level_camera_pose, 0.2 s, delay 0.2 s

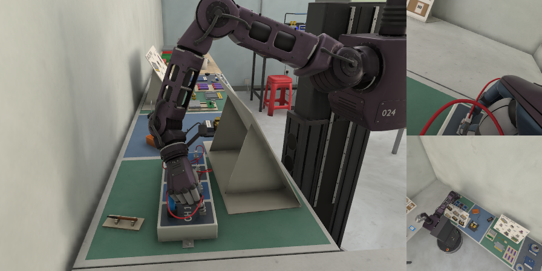R -7 402 511, 39 92 -3, 3 -5 -100, 2, tips 14 28 105, 15 47 105, 6 38 52, -8 36 47, -19 35 43. Base. Camera 460, 0 41 91, 100 0 0
R498601378539592497503495400002t500500500i500500500m500500500r500500500l500500500 B500500500

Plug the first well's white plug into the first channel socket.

R498600378539592497503496400009t499494500i498509500m500499508r500499505l501497506
